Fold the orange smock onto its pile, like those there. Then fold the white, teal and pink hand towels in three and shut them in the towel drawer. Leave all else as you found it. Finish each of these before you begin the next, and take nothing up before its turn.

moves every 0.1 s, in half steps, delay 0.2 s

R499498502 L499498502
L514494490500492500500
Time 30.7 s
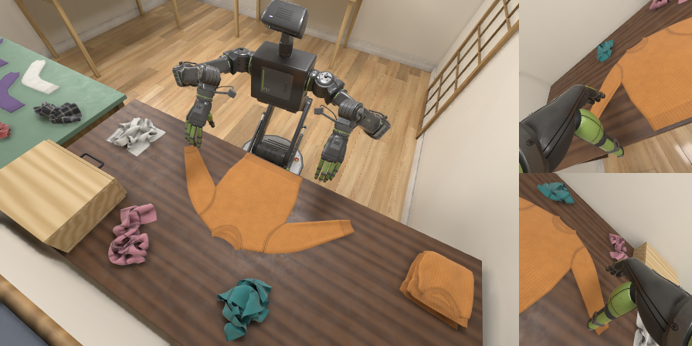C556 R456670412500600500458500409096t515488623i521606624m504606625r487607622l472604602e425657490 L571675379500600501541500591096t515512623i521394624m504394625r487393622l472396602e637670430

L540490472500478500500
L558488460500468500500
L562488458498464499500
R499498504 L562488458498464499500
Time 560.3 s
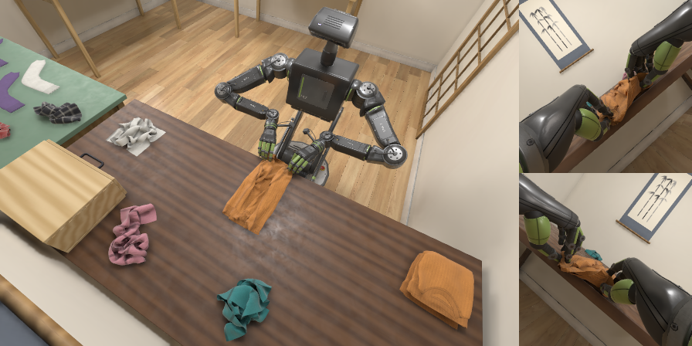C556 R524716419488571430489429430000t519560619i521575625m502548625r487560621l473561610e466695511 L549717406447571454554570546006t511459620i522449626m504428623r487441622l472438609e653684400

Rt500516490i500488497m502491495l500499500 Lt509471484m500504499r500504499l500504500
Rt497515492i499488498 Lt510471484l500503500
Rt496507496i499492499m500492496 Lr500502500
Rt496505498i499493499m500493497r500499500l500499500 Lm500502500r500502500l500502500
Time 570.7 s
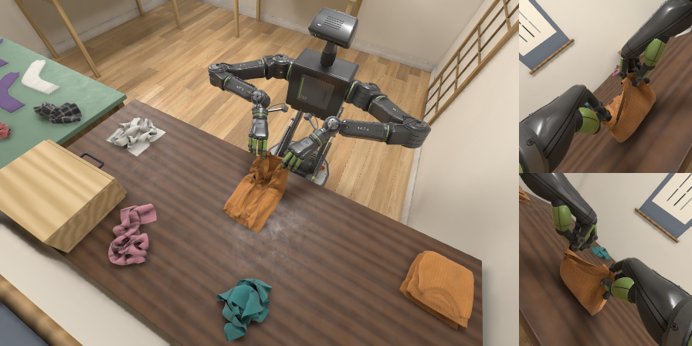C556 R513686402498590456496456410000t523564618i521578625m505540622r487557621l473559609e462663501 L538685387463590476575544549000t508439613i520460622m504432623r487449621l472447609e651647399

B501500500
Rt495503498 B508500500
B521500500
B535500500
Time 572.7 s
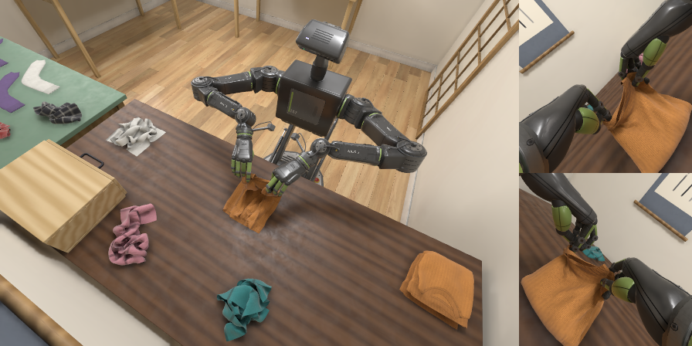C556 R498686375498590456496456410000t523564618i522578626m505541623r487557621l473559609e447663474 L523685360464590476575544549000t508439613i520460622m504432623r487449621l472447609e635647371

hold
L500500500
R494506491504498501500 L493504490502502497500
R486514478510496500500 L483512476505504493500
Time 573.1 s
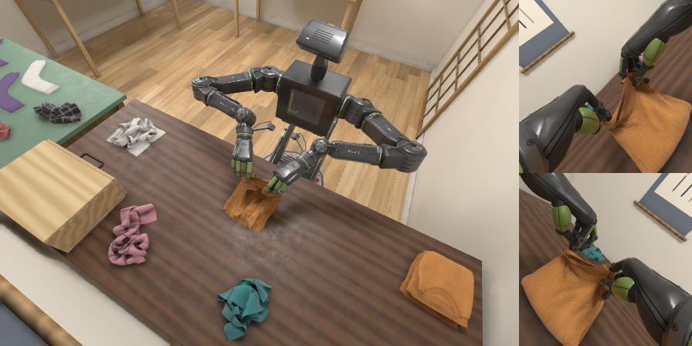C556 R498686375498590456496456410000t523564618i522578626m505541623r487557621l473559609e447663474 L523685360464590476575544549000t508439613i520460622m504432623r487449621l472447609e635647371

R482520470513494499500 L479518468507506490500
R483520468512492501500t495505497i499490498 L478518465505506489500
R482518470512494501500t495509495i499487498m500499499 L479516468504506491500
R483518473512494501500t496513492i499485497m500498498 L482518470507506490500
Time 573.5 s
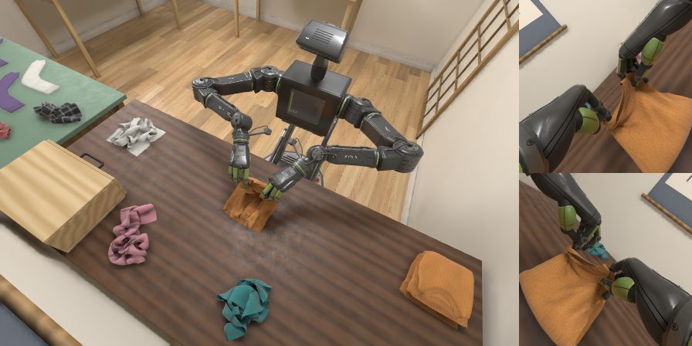C556 R495690369500593463500463407000t523564618i522578626m505541623r487557621l473559609e448663471 L519689353469593481580536548000t508439613i520460622m504432623r487449621l472447609e630646371

R485522477510494500500t497516489i499482496m500497497 L483522473506506492500
R488526479510496500500t496513492i499485497m500498499 L484524474503504492500e470498498
R490526480510496500500t497516490i499482497m500497499 L486528478504504491500
R488524482509496501500t497519487i499480496m500496498 L487528481503504492500
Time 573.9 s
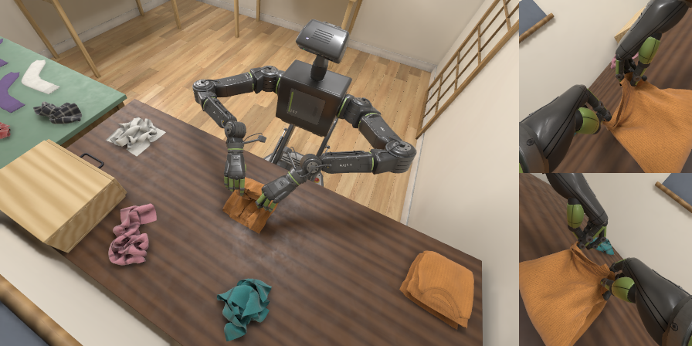C556 R491695364501596471504471404000t523564618i521578625m505540621r487557621l473559609e450662468 L515693348474596486584530546000t508439613i520460621m504432623r487449621l472447609e626646370

R488526482509496501500t497516490i500482497m500498499 L487530481503504492500
R490526483509496501500t497520486i499480496m500495497 L488528482505504493500
R495518489504496501500t498523483i499478495m500494496e509498487 L492518487503504495500
Rt498522484i499479495
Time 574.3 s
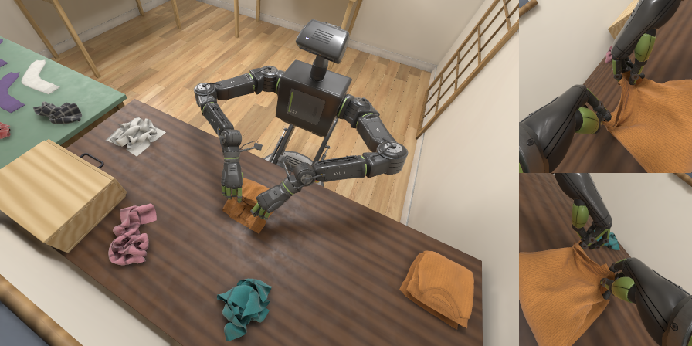C556 R489701360501598478507478403000t523564618i521578625m505541622r487557621l473559609e452663464 L513700343480597490587523544000t508439613i520460621m504432623r487449621l472447609e619647369

Rt497515491i500483497m500498499
R500496503t495507495i500488498m500500501
Rt495502498i500491499m500502501
hold
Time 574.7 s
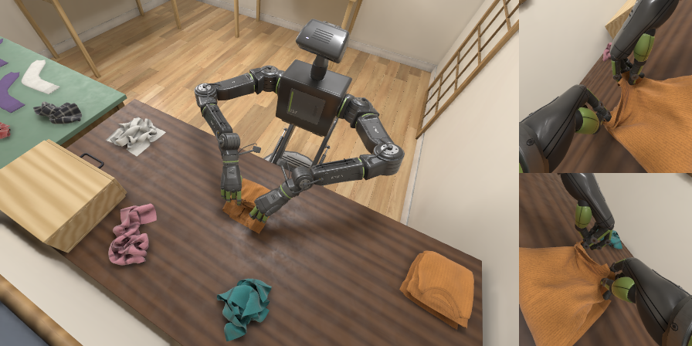C556 R489703359502598479508479403000t522564618i521578625m505540622r487557621l473559609e452663462 L512702342481598491588521544000t508439613i520461621m504432623r487449621l472447609e617648369

hold
Rt495503499
hold
hold
hold
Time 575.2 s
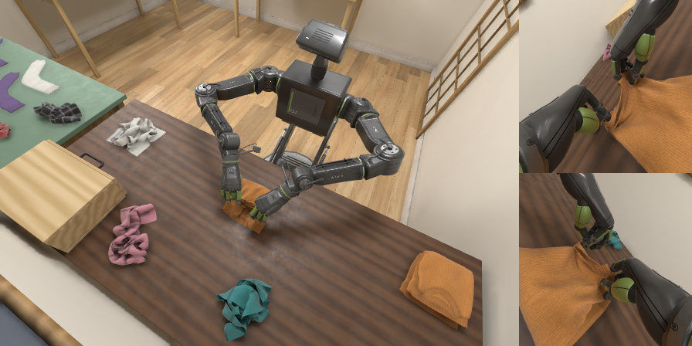C556 R488703359502598479508479403000t523564618i521578625m505541622r487557621l473559609e452663462 L512702342481598491588521544000t508439613i520461621m504432623r487449621l472447609e617648369

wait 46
R496504495504500501500 L497504493501500496500
R494510488509498501500 L494510488503502492500
R493512485510498500500 L490514486503502492500
R492510487509498501500 L492514484503502492500
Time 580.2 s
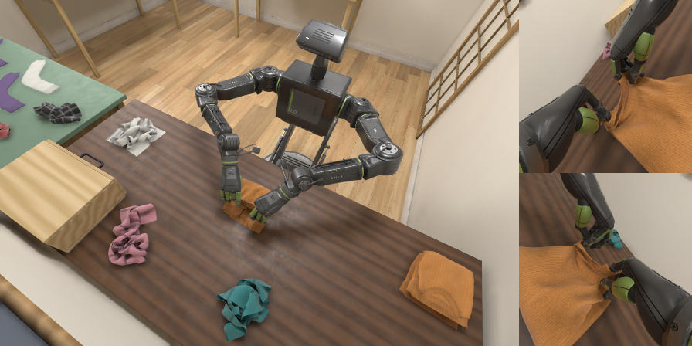C556 R488704358501598482509482402000t523564618i521578625m505541622r487557621l473559609e454663460 L511703340484598492588518543000t508439613i520461621m504432623r487449621l472447609e615649369

R494508488509496501500 L490514486504504491500
R494508488509496501500 L493512485503504492500
R494510488509498501500 L492512487503504492500
R494510488509496501500 L492512487503504492500
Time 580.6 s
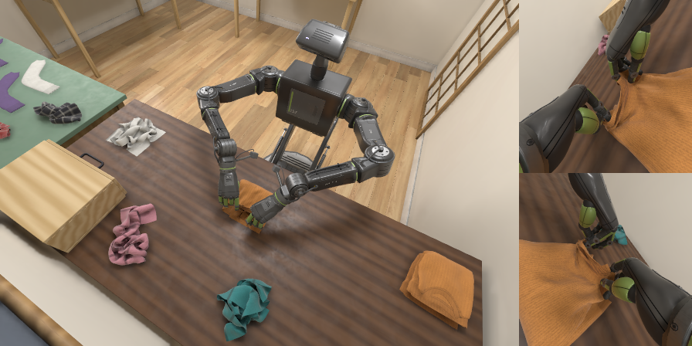C556 R486706355501599488511488401000t523564618i521578625m505541622r487557621l473559609e455663457 L509706337490599495590512542000t508439613i520461621m504432623r487449621l472447609e610651369

R494510488509496501500 L492510487503504492500
R495508489509496501500 L494510488503504492500
R499504494
L500500500
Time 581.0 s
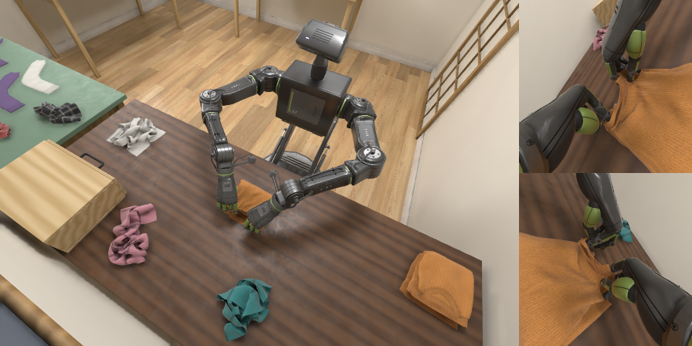C556 R485709352501600496514496401000t523564618i521578625m505541622r487557621l473559609e459664451 L508710334496600498592504539000t508439613i520461621m504432623r487449621l472447609e603655370

hold
hold
R499498502
hold
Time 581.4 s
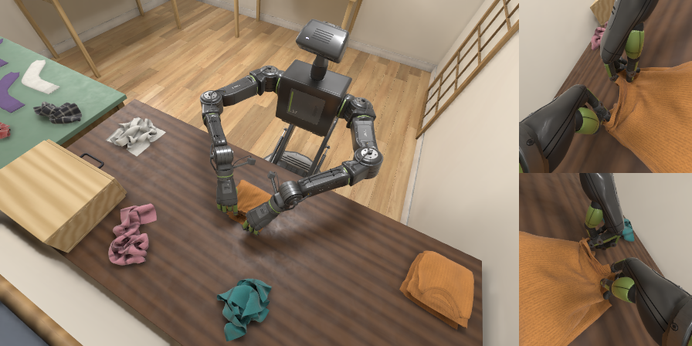C556 R484709352501600497514497401000t523564618i521578625m505541622r487557621l473559609e460664451 L507710334496600498592504539000t508439613i520461621m504432623r487449621l472447609e603655370

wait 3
R504500508502500501500 L505500506501500498500
R508500513503500502500 L507500510501502496500
R508500516504498501500 L509500511502502494500
R510500514504498501500 L509502511e497492500
R506500509 L506500509502500497500
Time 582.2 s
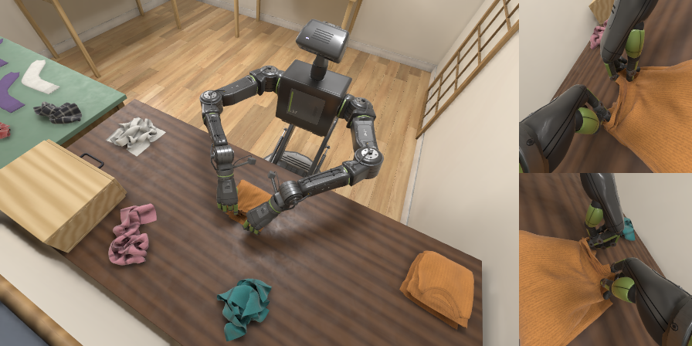C556 R485710354500600498514498401000t523564618i521578625m505541622r487557621l473559609e459664452 L508710335498600499592502538000t508439613i520461621m504432623r487449621l472447609e603654370

hold
hold
hold
hold
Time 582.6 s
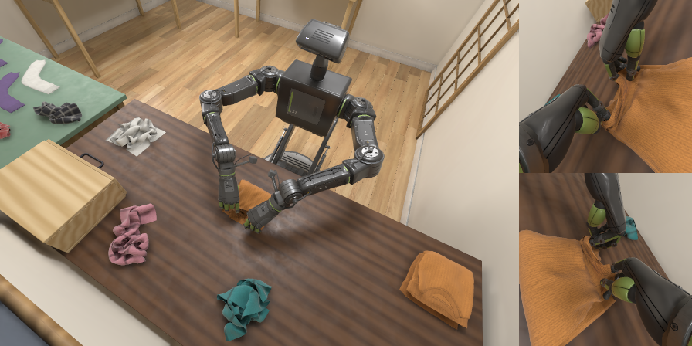C556 R486710355500600500515500401000t523564618i521578625m505541622r487557621l473559609e459663452 L509711336501600500592499538000t508439613i520461621m504432623r487449621l472447609e603653370

hold
Rt494499500m499503502r500501500l500501500 Lt510494496i499510494m500502499r500498501l500498501
Rt493482505i500493499m499514503r500508501l499508500 Lt506512506i501492502m500499501r500490501l499491501
Rt493463506i500495500m499525504r501510500l498514500 Lt504533511i501475505m500495502r500482501l499481501
Rt494462505i500497500m500528503r501514500l500512500 Lt504538511i501465505m500494502r500479500l500480500
Rt495465501m501522500r500510500l501511500 Lt510546510i501462504
Rt498481499m501516499r500508500 Lt511531504i500475500r500492499l502492499
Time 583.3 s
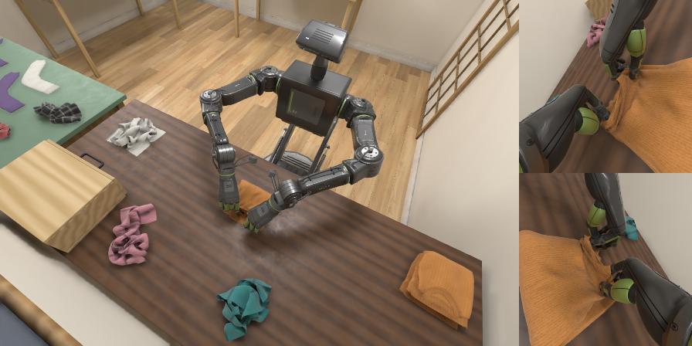C556 R486710355500600500515500401008t518543624i521574625m504557625r488565622l471569610e459663452 L509711336501600500592499538000t505449617i521454622m504429624r487437622l471435610e603653370

Rt499491500m500510499 Lt505511501i500493500
Rm500504501 L500498503t501500500i500501500
Rt500501501m499499501 Lt498494500i500504501
Rt500503500m500501501r500497500l500497500
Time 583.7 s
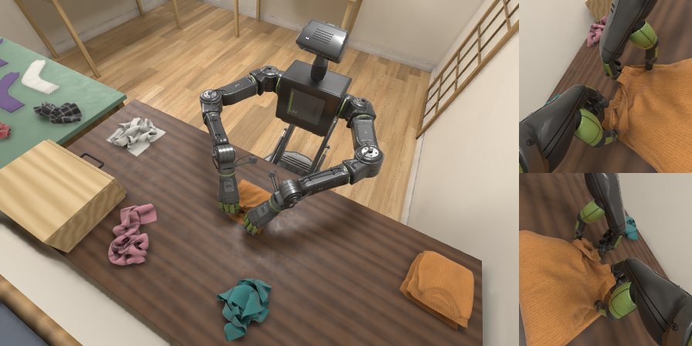C556 R486710355500600500515500401043t515518624i521574625m504577624r488575622l473577610e459663452 L509711336501600500592499538048t517487624i521422625m504426625r487425622l473423609e603653370

R499496502t500507500i500497500m500501500r500496500l500496500 L502498501t499494500m500501500r500505500l500504500
R497496500t501511498i500495499m500499499 L501498498t500490499i500503500m500503500l500505500
R496496499 L501496496t501488498i500505499m500504499r500505500l500505500
R495496497t500505499i500497500m500498500r500498500l500498500 L499496494t501493499i500504499r500504500l500504500
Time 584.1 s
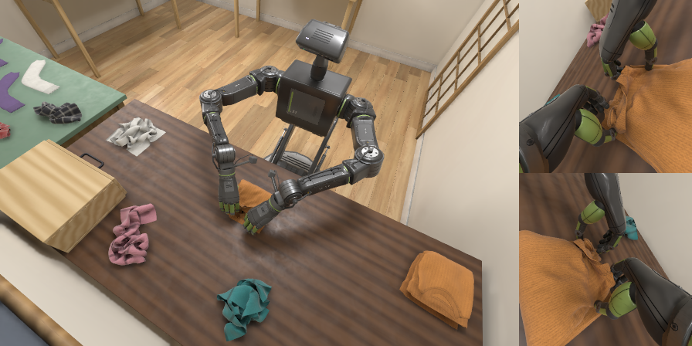C556 R486710355500600500515500401040t515520624i521574625m504577625r488573622l472575610e459663452 L509711336501600500592499538041t515481624i521425626m504426625r487426622l473424609e603653370

R495496497t500499500 Lt500506501i500498500m500497500r500495500l500495500
R494498498t499497501i500500501r500498500l500498500 L500496497m500496501
R496498499m500499500r500498500l500498500 L501494496
R496496499 L501496496
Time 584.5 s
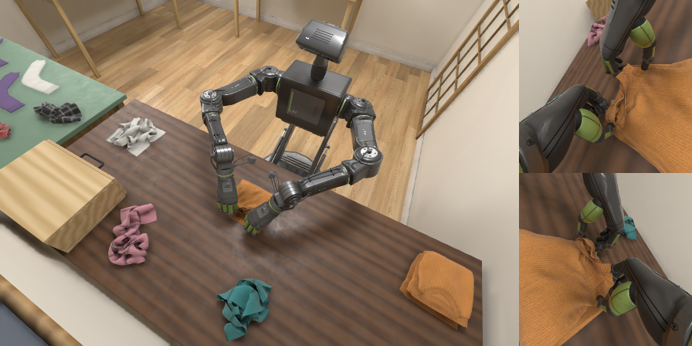C556 R484710354500600500515500401029t516529623i521569625m504575625r488570622l472572610e459663451 L509711335501600500592499538029t516473623i521429625m504429624r487431622l473428609e602654370

R497496498t500499501r500498500l500498500 L500496497
R498496499 Lt500501500
hold
Rm500499500
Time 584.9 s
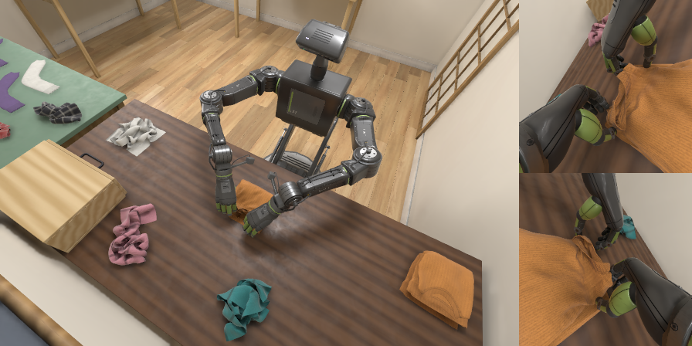C556 R483709354500600500515500401031t515526624i521570625m504575625r488568622l472570610e460664451 L509710334501600500592499538039t515480625i521426625m504426625r487425622l473423609e602654370

Rr500499500l500499500
Ri500499500 L502498501
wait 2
Rm500499500
hold
Rl500499500
hold
Rr500499500
R498496499 L502494501499500502500
R492488494496500499500t500501500 L502488494498498503500
R485482490494500498500 L502480487497496508500
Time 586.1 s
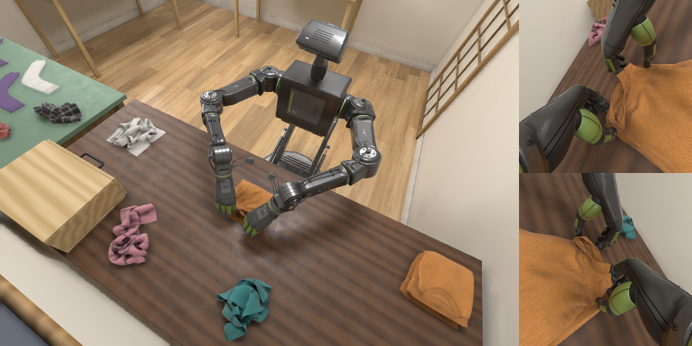C556 R483709354500600500515500401030t515525624i521569625m504573625r488566622l472568610e460664451 L509710334501600500592499538040t515480625i521426625m504426625r487425622l473423609e601654370

R481478489494500498500 L500476486497494508500
R485476490493500500500t500493500i500506500m500502500r500510500l500509499 L501474488497492508500
R487474493494496501500 L503472492497488505500
R490470497496492499500t500494500 L506470495498486503500
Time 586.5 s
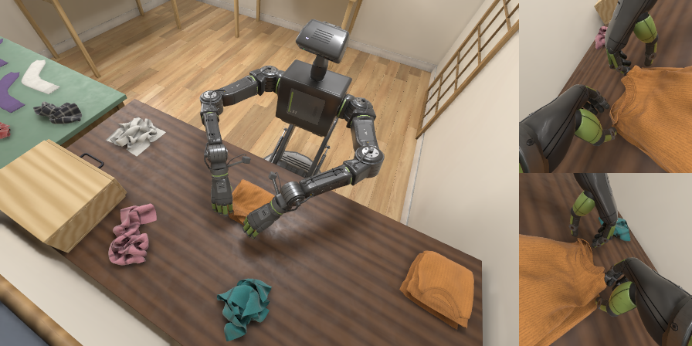C556 R480706351501600496515496401030t515526624i521569625m504573625r488565622l472568610e460664451 L509706331496600498591505541040t515480625i521426625m504426625r487425622l473423609e603653370

R493468500497488498500 L507468497499484502500
R493468503497488500500e502488497 L507468500499482502500
R495468504497490500500e501486498 L507468500498482503500e505470506
R495470504497492500500 L507472500498486503500
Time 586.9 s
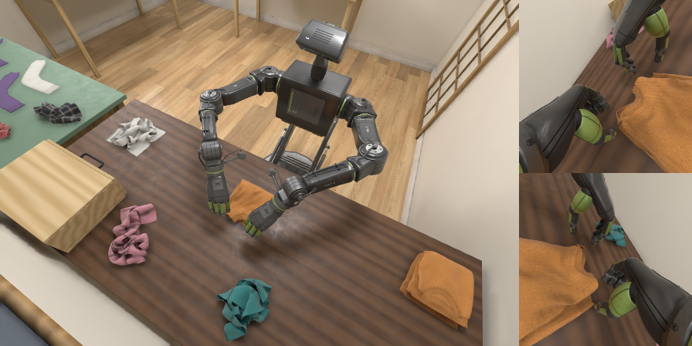C556 R478700350502600493522493403040t515519624i521575625m504575625r488575622l472577609e460663451 L509700329494600496586507551040t515480625i521426625m504426625r487425622l473423609e605649370

R499482502498494499500 L504480501499492502500
hold
hold
hold
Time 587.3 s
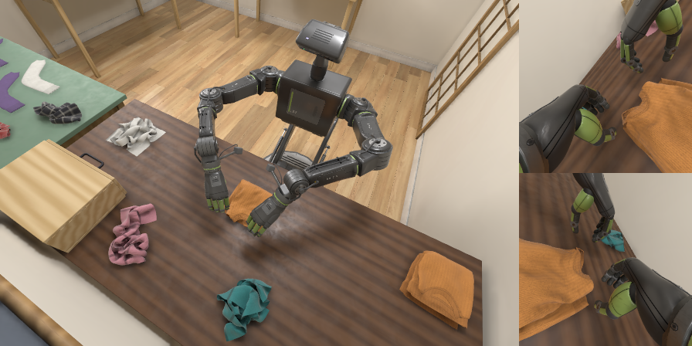C556 R477696350502600492527492404040t515519624i521575625m504575625r488575622l472577609e460660451 L510696329492600494581509558040t515480625i521426625m504426625r487425622l473423609e606644371

R500496503 L502498501
hold
R500496503
R500496503
hold
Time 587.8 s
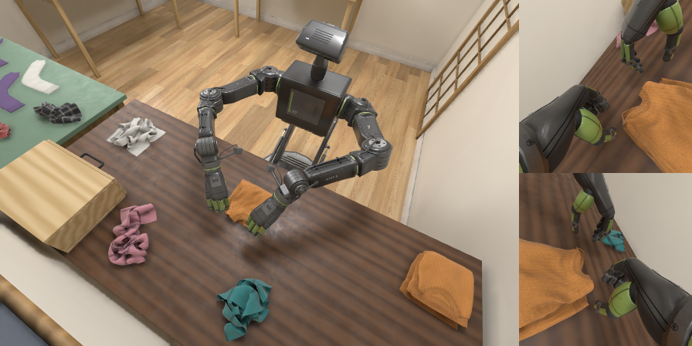C556 R477696350503600492527492404040t515519624i521575625m504575625r488575622l472577609e460661451 L510696329493600495581509558040t515480625i521426625m504426625r487425622l473423609e606644371

hold
R504500501504508498500t500498500i500502500m500502500r500502500l500503500 L499502504506500499500t500502500i500498500m500498500r500498500l500498500
R507504497506516495500t500488500i500512500m500512500r500512500l501510501 L497506505510498497500t500512500i500488500m500488500r500488500l500491500
R507506493507518493500 L497506505511498498500l500491500
R505508493509518494500 L495504507511498498500
R506506495509518494500l500503499 L498506506511498498500l500498500
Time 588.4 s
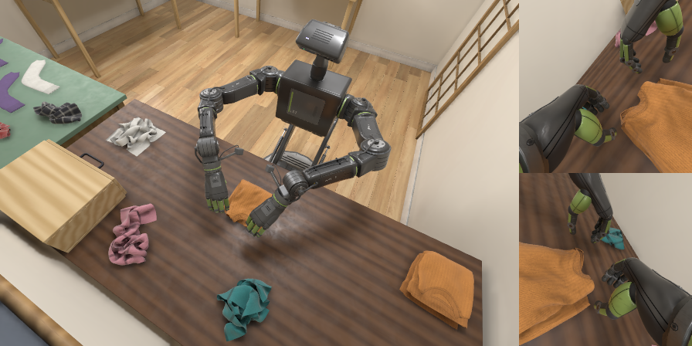C556 R477696350504600494521494402046t515517624i521578626m504578625r488578622l472580609e460660450 L510697329494600498581506559046t515483625i521423625m504423625r487422622l473420610e604645371

R508506496507518493500 L497508505511498498500l500498500
R506506495507518493500 L497506505511498498500l500498500
R506506495509516494500l500501500 L495504507511498498500
R505506496510516493500 L498506506511496498500
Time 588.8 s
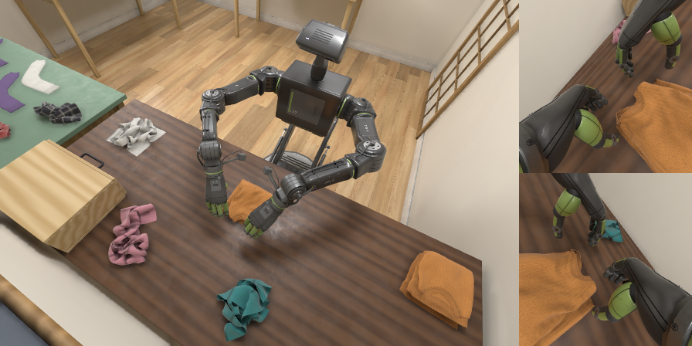C556 R478698349509600500508499400064t515508624i521586626m504586625r488587622l473588609e463660448 L509699330495600507580500560063t515492625i521414625m504414625r487413622l472413609e602647371

R505506496510518493500 L497508505511496498500
R505508496509518494500 L497508505511498498500
R505510496506516495500 L497510505510498497500
R507514497503510495500 L499516504
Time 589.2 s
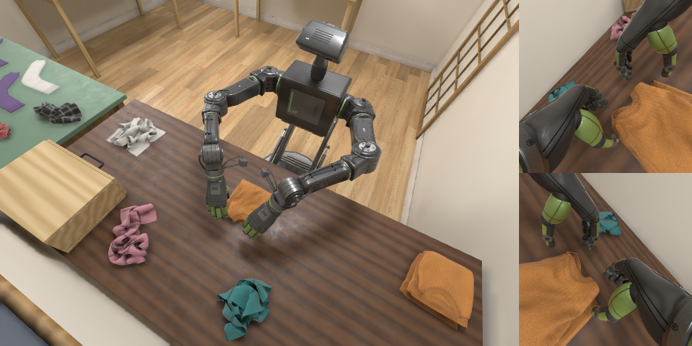C556 R480700347515599506495506400064t515507624i521586625m504586625r488587622l473589609e466659444 L508700332496599515578493562064t515493625i521414625m504414625r487413622l472411609e598650371

R506520499501504498500 L499520504503500500500
R504524501 L500524503
R506524502 L500524503
R503524502e501506498 L500526503
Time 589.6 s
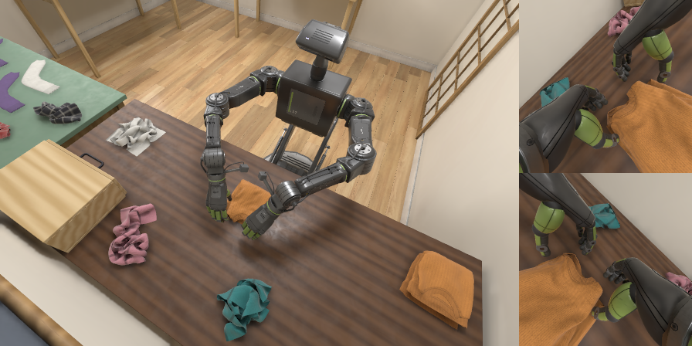C556 R481704346519598508487510401064t515507624i521586625m504586625r488587622l473589609e467661443 L507705332498598521578489562064t515493625i521414625m504414625r487413622l473411609e596653372

R503526502 L500526503
R504524501 L499526504
R504524501 L499524504
R502512501 L500514503
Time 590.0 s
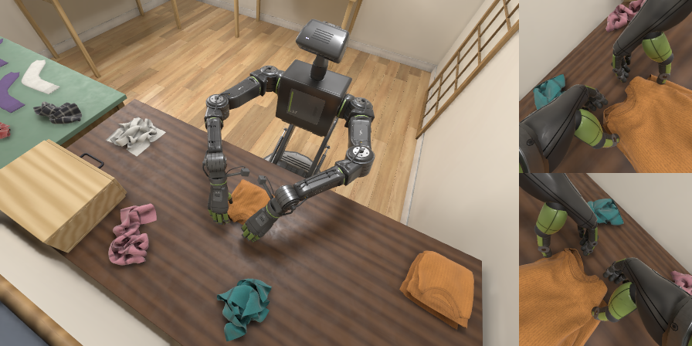C556 R481710346518598508487510401064t515507624i521586625m504586625r488587622l473589609e467663443 L507711333497598520578489562064t515493625i521414625m504414625r487413622l473411609e596656371

R500504503
hold
hold
hold
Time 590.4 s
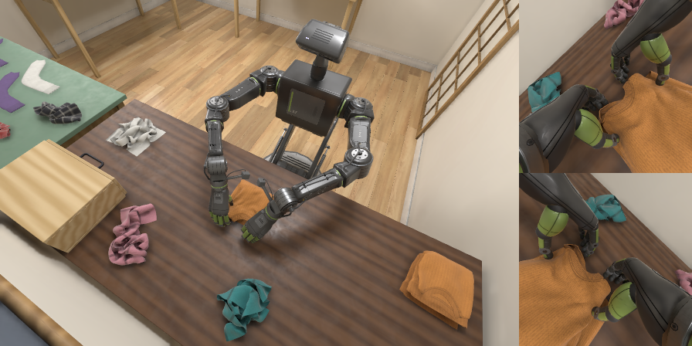C556 R482713346518598508487510401064t515507624i521586625m504586625r488587622l473589609e467664443 L507714333497598520578489562064t515493625i521414625m504414625r487413622l473411609e596657371

hold
R502498501
R503498500
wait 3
R501500506494500501500 L503500502495500504500
R503504507492502501500 L502504504491498509500e518494496
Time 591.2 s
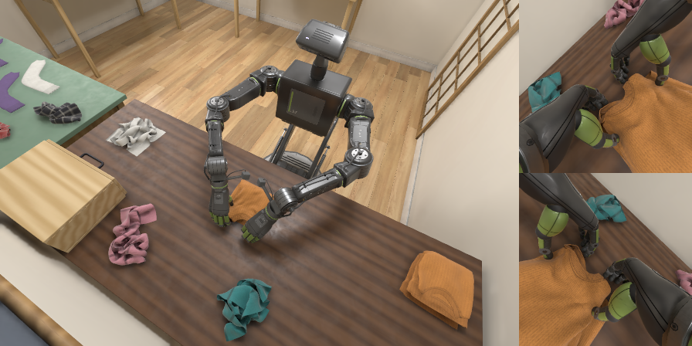C556 R482713346518598508487510401064t515507624i521586625m504586625r488587622l473589609e467664442 L507714333497598520578489562064t515493625i521414625m504414625r487413622l473411609e596657371

R501506508489502502500 L504506505493498510500
R503504507489502502500 L504504505493498510500
hold
R502500501498500499500
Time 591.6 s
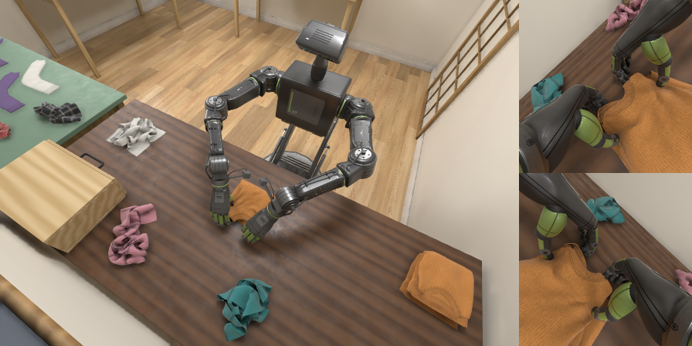C556 R482714347517598502486505401064t515507624i521586625m504586625r488587622l473589609e465665445 L507715333493598516578495563064t515493625i521414625m504414625r487413622l473411609e599656370

hold
R500498503 L500500503
hold
hold
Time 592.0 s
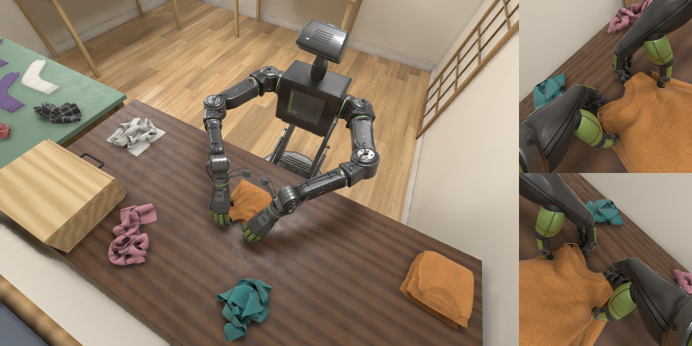C556 R482715347518598499486502401065t515507624i521586625m504586625r488587622l473589609e463666447 L507715333490598514577498563064t515493625i521414625m504414625r487413622l473411609e601656370

R502498501t500501500
hold
L502498504
hold
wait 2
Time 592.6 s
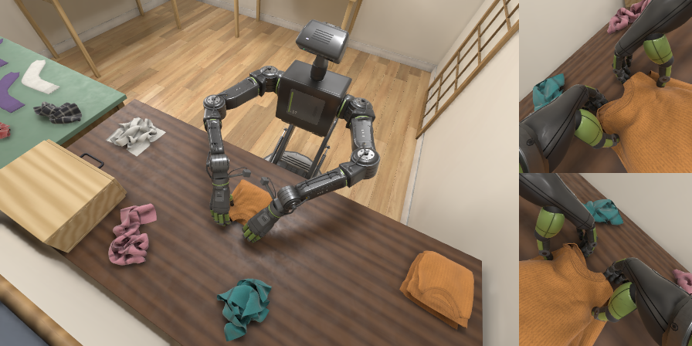C556 R482715347518598500486502401064t515507624i521586625m504586625r488587622l473589609e463666447 L507715333490598514577498563064t515493625i521414625m504414625r487413622l473411609e601656370

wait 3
Lt500501499
R502500501 L500500503
hold
R502502501 L500502503
R502502501t500501500 L500504503
R502502501 L500504503t501500501
L500504503
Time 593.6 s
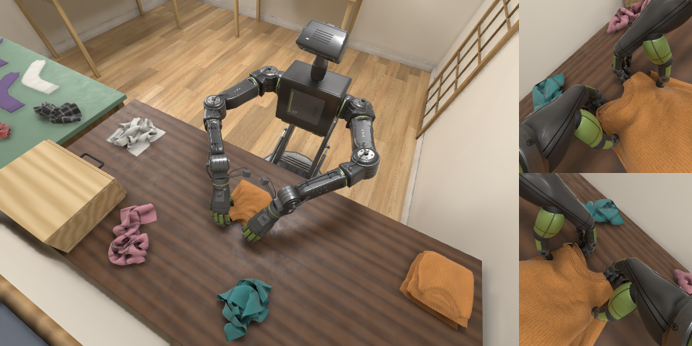C556 R482715347518598500486502401064t515507624i521586625m504586625r488587622l473589609e463666447 L507716333490598514577498563064t515493624i521414625m504414625r487413622l473411609e601656370

R502504501m500500501 L500506503
hold
Lm500499500
hold
Rt500502500
hold
Rt500506500i500495500m500495500r500495500l500495500 Lt500495500i500505500m500505500r500505500l500503500
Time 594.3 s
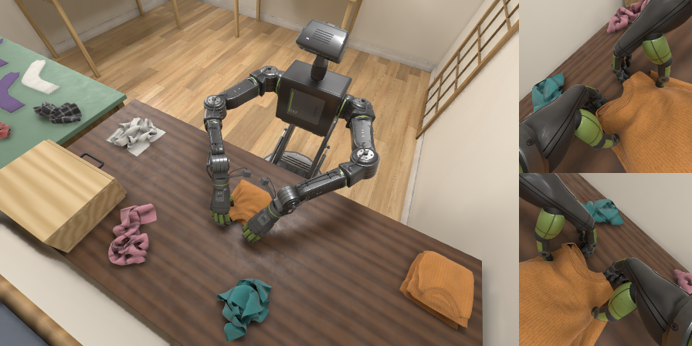C556 R482715347517598499486501401064t515507624i521586625m504586625r488587622l473589609e463666447 L507716334490599514577498563064t515493624i521414625m504414625r487413622l473411609e601656370

hold
Rl500495500 Li500505500r500505500l500503500
Rt500505500i500495500m500495500r500495500l500496500 Lt500495500i500505500m500505500r500505500l500503499
Ri500495500m500495500r500495500l500495500 L502504501t500495500i500505500m500505500r500505500l500504500
Rt500505500i500495500m500495500r500495500l500495500 Lt500495500i500505500r500505500l500504500
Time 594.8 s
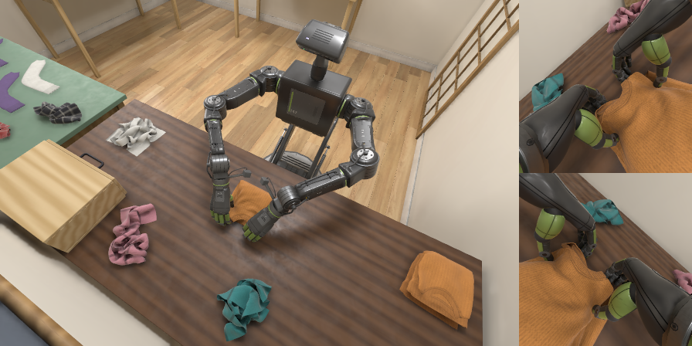C556 R482715347517598499486502401056t515511624i521581626m504582625r488582622l473583609e464666446 L507716334490598514577498563057t515491624i521420625m504419625r487419622l473416610e601656370

Ri500495500m500495500r500495500l500495500 Lt500499500i500505500m500505500r500505500l500505500
Rt500505500i500495500m500495500r500495500l500495500 Li500505500m500505500r500505500
Ri500495500m500495500r500495500l500495500 Li500505500r500505500l500504500
Rt499500500i500494500m500495500r500495500l500495500 Li500505500m500504500r500505500l500504500
